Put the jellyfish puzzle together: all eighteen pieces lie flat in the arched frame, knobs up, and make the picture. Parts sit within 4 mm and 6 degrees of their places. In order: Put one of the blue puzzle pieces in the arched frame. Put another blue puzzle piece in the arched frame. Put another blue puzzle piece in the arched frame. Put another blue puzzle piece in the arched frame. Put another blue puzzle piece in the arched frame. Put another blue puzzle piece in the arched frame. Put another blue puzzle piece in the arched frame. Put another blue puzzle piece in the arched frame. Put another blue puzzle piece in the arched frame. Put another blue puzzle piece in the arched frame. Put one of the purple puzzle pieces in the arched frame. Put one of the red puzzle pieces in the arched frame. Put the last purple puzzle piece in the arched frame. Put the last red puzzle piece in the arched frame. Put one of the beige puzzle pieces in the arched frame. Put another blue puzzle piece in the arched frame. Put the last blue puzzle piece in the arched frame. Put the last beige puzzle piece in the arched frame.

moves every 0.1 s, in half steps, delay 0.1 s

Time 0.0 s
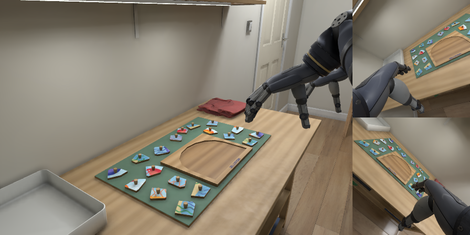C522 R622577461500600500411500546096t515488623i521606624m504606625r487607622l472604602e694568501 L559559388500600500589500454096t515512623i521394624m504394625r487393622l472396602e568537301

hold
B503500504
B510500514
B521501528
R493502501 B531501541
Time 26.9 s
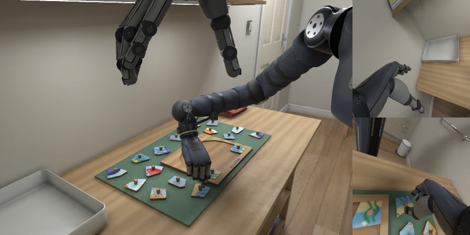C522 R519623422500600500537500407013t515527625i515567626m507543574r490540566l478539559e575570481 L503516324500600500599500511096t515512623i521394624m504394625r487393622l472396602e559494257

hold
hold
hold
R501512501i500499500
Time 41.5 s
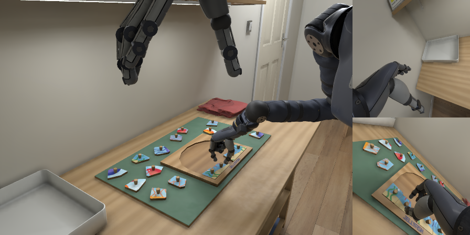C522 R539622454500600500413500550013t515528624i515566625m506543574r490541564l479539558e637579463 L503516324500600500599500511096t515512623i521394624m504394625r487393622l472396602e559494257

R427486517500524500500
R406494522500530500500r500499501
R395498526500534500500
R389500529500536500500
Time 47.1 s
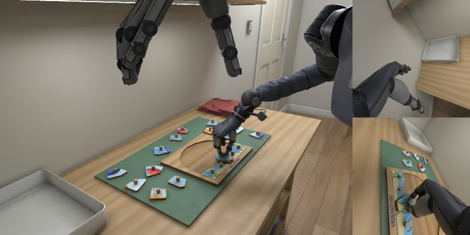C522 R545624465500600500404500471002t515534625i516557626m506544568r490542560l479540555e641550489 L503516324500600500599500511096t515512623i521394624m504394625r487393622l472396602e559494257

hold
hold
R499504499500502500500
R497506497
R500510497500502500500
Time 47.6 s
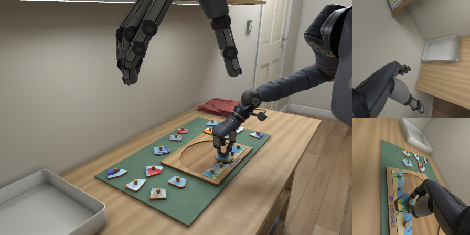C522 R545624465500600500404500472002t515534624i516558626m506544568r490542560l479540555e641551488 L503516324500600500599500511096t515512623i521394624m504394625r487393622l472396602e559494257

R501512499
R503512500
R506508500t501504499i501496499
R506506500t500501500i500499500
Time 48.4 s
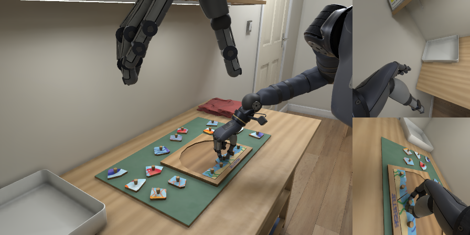C522 R545627465500600500404500473005t515532625i516559626m506544568r490542560l479540555e642553487 L503516324500600500599500511096t515512623i521394624m504394625r487393622l472396602e559494257

Rt500497500i499504500
Rt500499500i499504500
R500498500t500499500i499507500m500500501r500500501
R500488500t500498500i499508500m500500502r500499503l500500502
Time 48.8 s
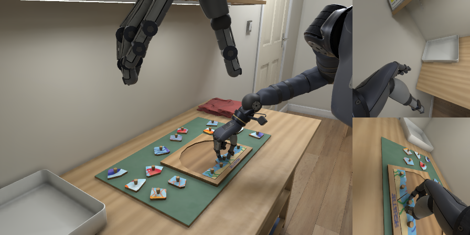C522 R546627465500600500404500473010t515529625i515564626m506544568r490542560l479540555e642552487 L503516324500600500599500511096t515512623i521394624m504394625r487393622l472396602e559494257

R499476501500502500500i499504500m500500502r500498503
R502466510500508500500i500500499m500500502r500498503
R507464522500518500500i500498500m500500502r500500502l500500502e531514469
R513474542500536500500m500500502r500500502e545538439
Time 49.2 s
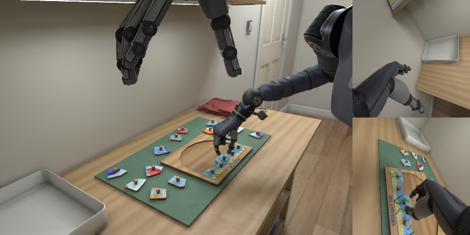C522 R546621468500600500402500480013t515527625i515567625m507544571r490540564l479540557e646552485 L503516324500600500599500511096t515512623i521394624m504394625r487393622l472396602e559494257

R518484560500552500500m500500502r500500502e543546426
R523494578500566500500m500500502l500500501
R524498590500576500500m500500502r500500501
R527502595501582499500
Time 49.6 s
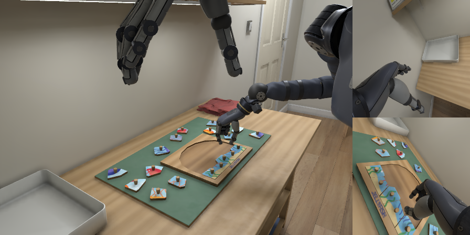C522 R551619484500600499404500527013t515527625i515567626m507543573r490540566l478540559e653563468 L503516324500600500599500511096t515512623i521394624m504394625r487393622l472396602e559494257

R527502595501584499500l501499501
R525500597501582499500
R525500597501580499500
R524502587501574499500
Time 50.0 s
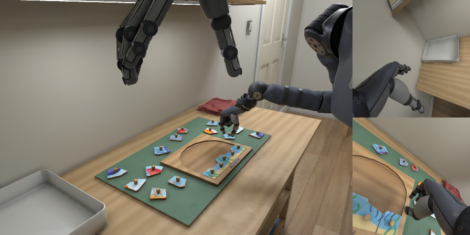C522 R557619504500600499437501578013t515527625i515567626m507543574r490540566l479539560e647577455 L503516324500600500599500511096t515512623i521394624m504394625r487393622l472396602e559494257

R520502573501564499500
R515510557503550500500
R510518542503536500500
R505520524501522499500
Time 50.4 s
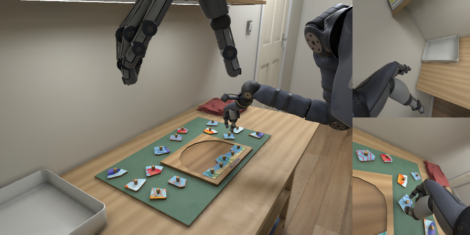C522 R560621517499600499471500596013t515527625i515567626m507543574r490540566l479539560e637584452 L503516324500600500599500511096t515512623i521394624m504394625r487393622l472396602e559494257

R502516513501510499500
R500512506501504499500
R500506503
hold
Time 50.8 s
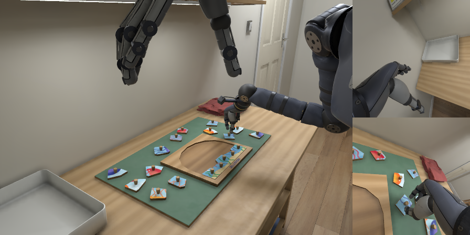C522 R561624519500600500476500597013t515527625i515567626m507543574r490540566l479539560e634585452 L503516324500600500599500511096t515512623i521394624m504394625r487393622l472396602e559494257

hold
R500514500t500501500i500499500
R500526503t500502499i500497499
R500524503t500501500i500498500
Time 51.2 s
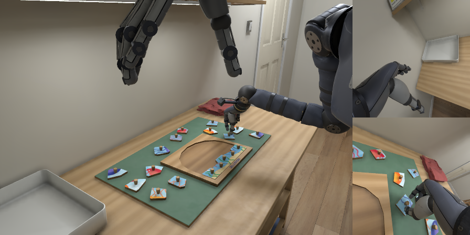C522 R561627519500600500476500597012t515528624i515566626m507543574r490540566l479539560e634586451 L503516324500600500599500511096t515512623i521394624m504394625r487393622l472396602e559494257

R500514500t500504500i501495500
R500508500
R500504500t500504500i501494500
Rt500505500i500494500
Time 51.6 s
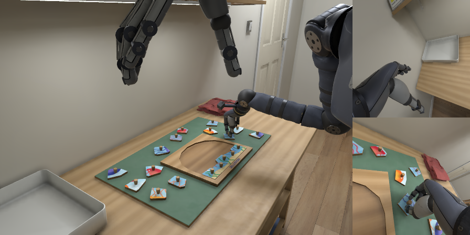C522 R561629519500600500476500597006t515532624i516561626m507543574r490540566l479539560e634586451 L503516324500600500599500511096t515512623i521394624m504394625r487393622l472396602e559494257

Ri500494500
Rt500499500i501494500
Rt500503499i501496499
R500500500t500507498i501493497m500500498r500501498l500501498
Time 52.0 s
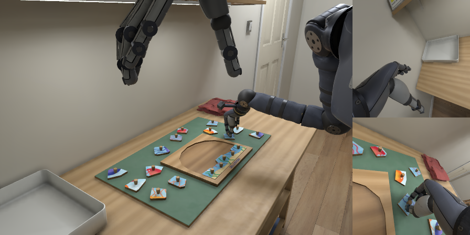C522 R561629519500600500476500597004t515532625i516557626m507543574r490540566l479539560e634586451 L503516324500600500599500511096t515512623i521394624m504394625r487393622l472396602e559494257

R500488500t501509498m500500497r500500497l500500497
R500476500500498500500t501509498m500500497e508492512
R500466497500492500500t501508498m500500497r500500497l500500498
R498464493500480500500t501506499i501494499m500500497r500500497l500501498
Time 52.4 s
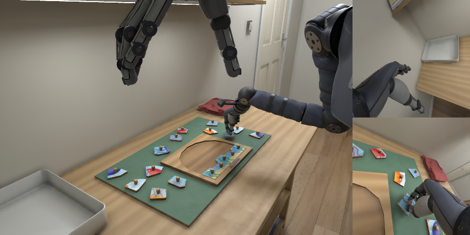C522 R561625519500600500474500597002t515534625i516557626m507544571r490540563l479539557e636584453 L503516324500600500599500511096t515512623i521394624m504394625r487393622l472396602e559494257

R497466489500464500500m500500497r500501498
R495470482499448501500r500501498
R495476476499432501500
R493484475500422500500
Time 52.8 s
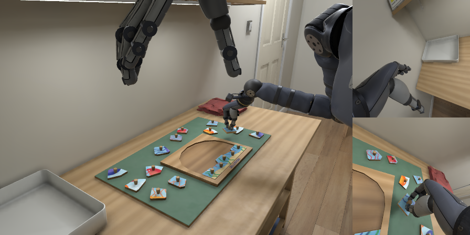C522 R559618515500600500440500580002t515534625i516557626m507544568r490541560l479540555e646575459 L503516324500600500599500511096t515512623i521394624m504394625r487393622l472396602e559494257

R493492472500418500500
R493498472499416501500e532434551
R492500473499416501500e505474527
R492500473499416501500t501507498i501493498l500500499e488494522
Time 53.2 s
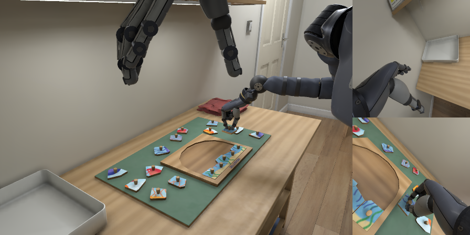C522 R558617509501600500404501529002t515534625i516557626m507544568r490541560l479540555e653563470 L503516324500600500599500511096t515512623i521394624m504394625r487393622l472396602e559495257

R492500473499416501500e479494529
R492498473499416501500m500500499r500501499e470498532
R492500473499416501500i501492497e464496540
R493500472500416500500e458486549
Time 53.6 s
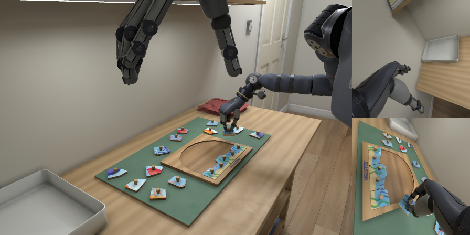C522 R556617503500600500406500467002t515534625i516557626m507544567r490542560l478540554e647562477 L503516324500600500599500511096t515512623i521394624m504394625r487393622l472396602e559495257

R492500471499416499500
R492502473499418499500
R492508476500426500500
R495514479500436500500
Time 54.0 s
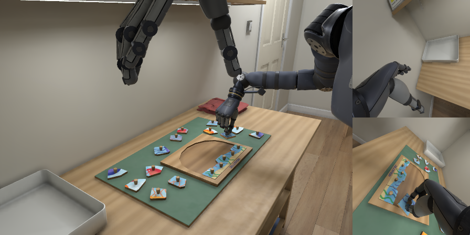C522 R554618497500600500441500419002t515534625i516557626m507544567r490542559l478540554e636558487 L503516324500600500599500511096t515512623i521394624m504394625r487393622l472396602e559494257

R496520483500450500500i501494498
R497522489500466500500t501506498i501495498
R498520493499480499500
R500516497499490499500t500506498m500500501r500500501
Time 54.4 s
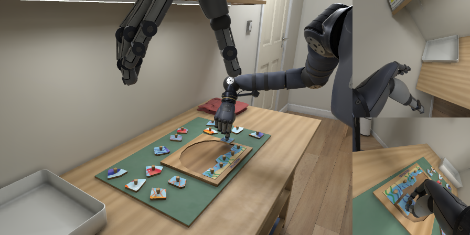C522 R554622495500600500467500406002t515534625i516557626m507544567r490542559l478540554e629558491 L503516324500600500599500511096t515512623i521394624m504394625r487393622l472396602e559494257

R501512499500496500500
R500506500
R500502500
hold
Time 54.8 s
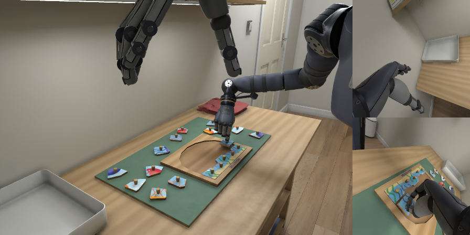C522 R554624494500600500468500405002t515534624i516558626m507544568r490542560l478540554e628558491 L503516324500600500599500511096t515512623i521394624m504394625r487393622l472396602e559494257

hold
R501502499
R503506497500502500500
R503510497
R501512499
R503512500
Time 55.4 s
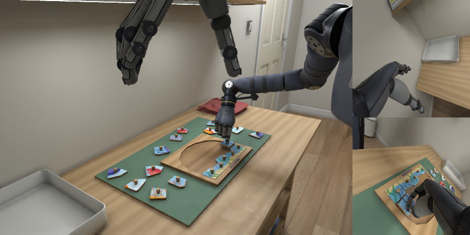C522 R554626494500600500468500405002t515534624i516558626m507544568r490542560l478540554e628559490 L503516324500600500599500511096t515512623i521394624m504394625r487393622l472396602e559494257

R504510501t501504499i501495499
R504506501t500501500i500498500
Rt500499500i500501500
R500502500t500498500i500502500
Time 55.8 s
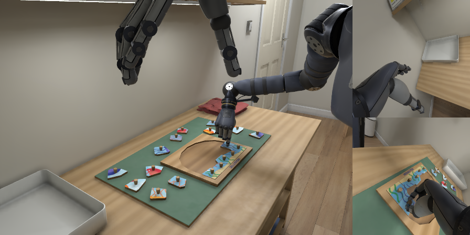C522 R555627494500600500468500405003t515533625i516558626m507544568r490542560l478540554e629559490 L503516324500600500599500511096t515512623i521394624m504394625r487393622l472396602e559494257

Rt500497500i500503500
Rt500496500i499504500
Rt500498500i499505500
Ri499505500
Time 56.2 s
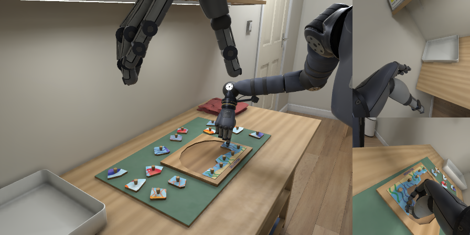C522 R555628494500600500468500405007t515530625i516560625m507544568r490542560l478540554e628559490 L503516324500600500599500511096t515512623i521394624m504394625r487393622l472396602e559494257

R500498500t500498500i499507500m500500501l500500501
R500488500t500496500i499508500m500500502r500499503l500500502
R499476501t500497500i499504500m500499504r500498503l500500503
R498466511500506500500i500501500r500498503
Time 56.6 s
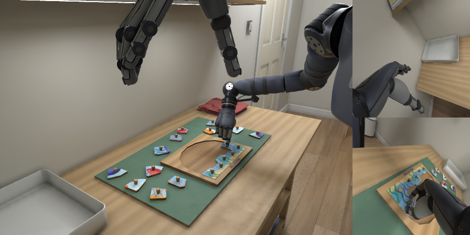C522 R555626494500600500468500405013t515528624i515568625m507544569r490541562l478540556e629559490 L503516324500600500599500511096t515512623i521394624m504394625r487393622l472396602e559494257

R498464526500516500500i500498500m499499503r500500502
R495474547500530500500m499500502r500500502l500500502
R493486570500544500500
R490494591500556500500m500501501r500500502e497498503
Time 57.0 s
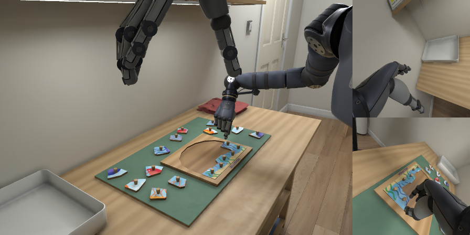C522 R554619502500600500452500412013t515527624i515567626m506543573r490540565l478540558e630558490 L503516324500600500599500511096t515512623i521394624m504394625r487393622l472396602e559494257

R486498607500564500500m500501501l501499501
R485500611500568500500m500501501
R485500611503568500500
R486500612503568500500
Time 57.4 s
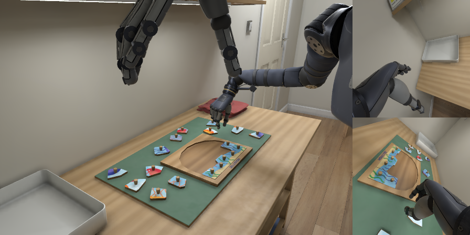C522 R551619525500600499417499445014t515527624i515567625m506543574r491540566l479539560e627558492 L503516324500600500599500511096t515512623i521394624m504394625r487393622l472396602e559494257

R486500610503568500500
R487500600503562500500
R491502587503554500500e474490517
R492510568503542500500
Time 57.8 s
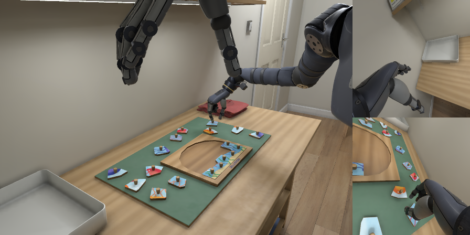C522 R548619548500600499401500490014t515527624i515567625m506544574r491540566l479539560e620557494 L503516324500600500599500511096t515512623i521394624m504394625r487393622l472396602e559494257

R492518547503528500500
R497520527503518500500
R498518514
R499512504500504500500
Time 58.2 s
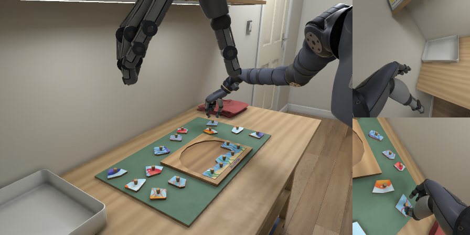C522 R547623557500600500400500509014t515527624i515567625m506544574r491540566l479539560e616557495 L503516324500600500599500511096t515512623i521394624m504394625r487393622l472396602e559494257

R499504501
R500502500
hold
hold
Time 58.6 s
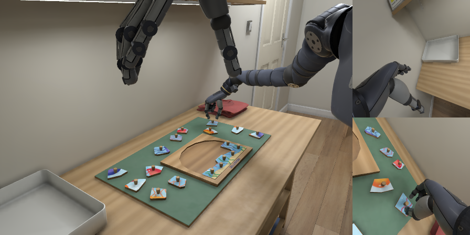C522 R547624557500600500401500510014t515527624i515567625m506544574r491540566l479539560e615558495 L503516324500600500599500511096t515512623i521394624m504394625r487393622l472396602e559494257

R500512500t500501500i500499500
R501524499
R501522499t501506499i501494499m500500499r500500498l500500499
R500514500t500503500i500496500m500500501r499500500l500500501
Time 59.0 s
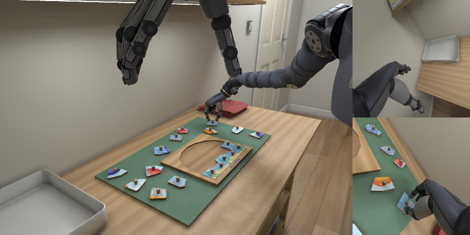C522 R547628557500600500401500510011t515528624i515565625m506544574r491540566l479539559e613559495 L503516324500600500599500511096t515512623i521394624m504394625r487393622l472396602e559494257

R501508501t500504500i500495500m500500501l500500501
R501504501t500503500i500496500m500500501r500500501l500500501
R500502500t500504500i500495500
Rt500504500i501495500
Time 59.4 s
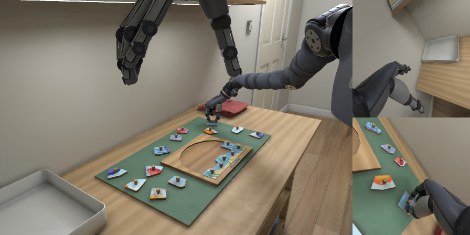C522 R547629557500600500401500510004t515533624i516559625m506543574r490540566l479539560e612560494 L503516324500600500599500511096t515512623i521394624m504394625r487393622l472396602e559494257

Rt500502500i501495500
Rt500503499i500497499m500500499r500500499l500500499
R501498499t501505498i501495498m500500497r500500497l500500497
R501488499l501500497
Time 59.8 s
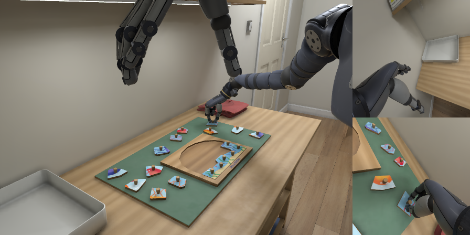C522 R547629557500600500401500510002t515533624i516558626m506544573r490540565l479539559e613560494 L503516324500600500599500511096t515512623i521394624m504394625r487393622l472396602e559494257

R499474499t501507498i501493498m500500497r500500497
R497466489m500500497r500500497l501501497
R493462472500502500500m500500497
R489466447500506500500i501494498m500500497r500500497
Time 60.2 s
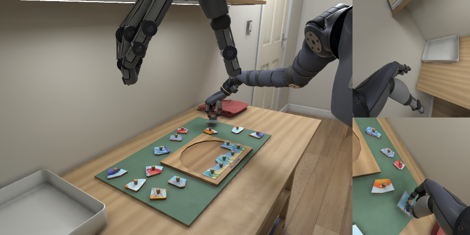C522 R546622554500600500401500511002t515534624i516557626m506544570r490540561l479540555e618558494 L503516324500600500599500511096t515512623i521394624m504394625r487393622l472396602e559494257

R483470424500510500500m500500497r500501498l500501498
R477478403500512500500
R472486388500514500500
R471494381499516501500
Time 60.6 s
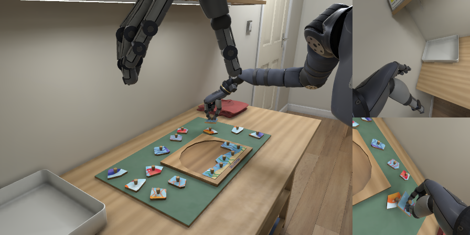C522 R542617534501600501402501520002t515534624i516557625m506544567r491541560l479541554e632559489 L503516324500600500599500511096t515512623i521394624m504394625r487393622l472396602e559494257

R469498380499516501500
R471498381497514500500
R471498381497514500500
R471500381499516501500
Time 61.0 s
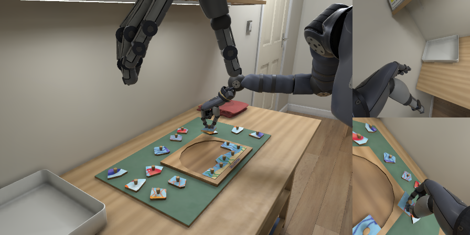C522 R536617508500600500405500531002t515534624i516557625m506544567r491541560l479541554e636565481 L503516324500600500599500511096t515512623i521394624m504394625r487393622l472396602e559494257

R469500382500516500500
R471500384500514500500
R471500384500514500500
R472500382499514499500
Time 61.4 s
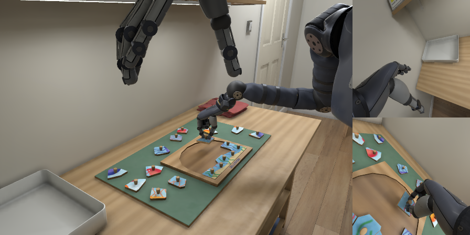C522 R529617482500600500409500542002t515534624i516557625m506544567r491541560l479541554e632578469 L503516324500600500599500511096t515512623i521394624m504394625r487393622l472396602e559494257

R472500385499514499500
R474508395500514500500
R478516409500512500500
R483520430500508500500
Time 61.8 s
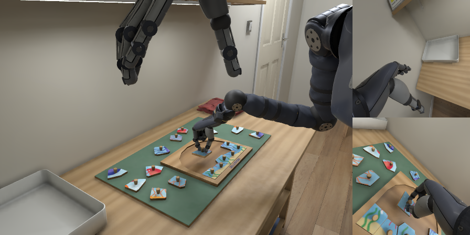C522 R524619459500600500414500551002t515534624i516557625m506544567r491541560l479541553e623588455 L503516324500600500599500511096t515512623i521394624m504394625r487393622l472396602e559494257

R488524451500504500500
R494522471500502500500
R497518486
R500512497
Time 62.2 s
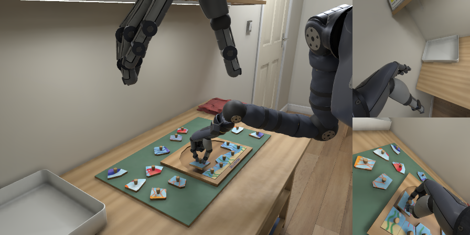C522 R522623452500600500415500553002t515534624i516557625m506544567r491541560l479541553e621591448 L503516324500600500599500511096t515512623i521394624m504394625r487393622l472396602e559494257

R501506499
hold
hold
R500500500500502500500
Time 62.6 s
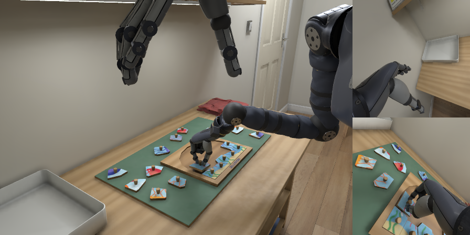C522 R522624451500600500415500553002t515534624i516557625m506544567r491541560l479541553e622591448 L503516324500600500599500511096t515512623i521394624m504394625r487393622l472396602e559494257

hold
hold
R500502503500498500500
R499506504
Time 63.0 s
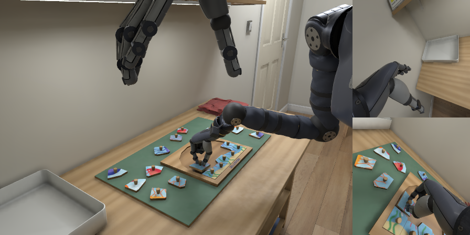C522 R522624451500600500415500553002t515534624i516557625m506544567r491541560l479541553e622591448 L503516324500600500599500511096t515512623i521394624m504394625r487393622l472396602e559494257

R500510503500498500500
R500512500
R501512496
R501508493t500505499i500495499
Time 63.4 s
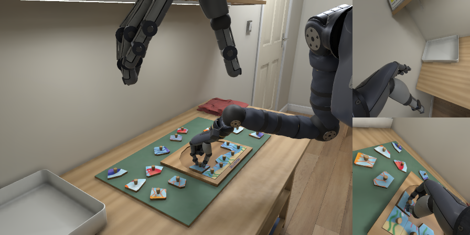C522 R522627452500600500415500552002t515534624i516557625m506544567r491541560l479541553e622591448 L503516324500600500599500511096t515512623i521394624m504394625r487393622l472396602e559494257

R500506494t500502500i500498500
R500504500t500499500i500501500
Rt500498500i500502500
Rt500497500i500504500
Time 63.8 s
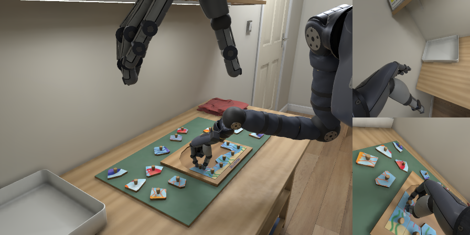C522 R522627451500600500415500552004t515532624i516558626m506544567r491541560l479541553e622591448 L503516324500600500599500511096t515512623i521394624m504394625r487393622l472396602e559494257

Rt500497500
Rt500498500
Rt500501500i499503500
R500498500t500499500i499506500m500500501
